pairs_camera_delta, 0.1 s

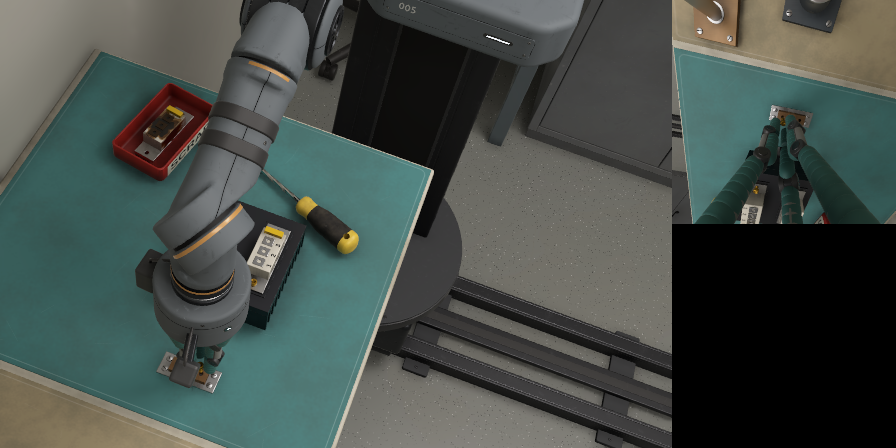R -162 162 1100, -13 54 83, -80 43 -41, 11. Base. Camera 1915, 14 -54 -83

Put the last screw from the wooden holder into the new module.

position x=+6 y=-21 z=-29 rotation rx=+0.3 ry=+0.7 rz=+1.4 grip=-4 | base forward=+0 left=+0 turn_left=+0.0
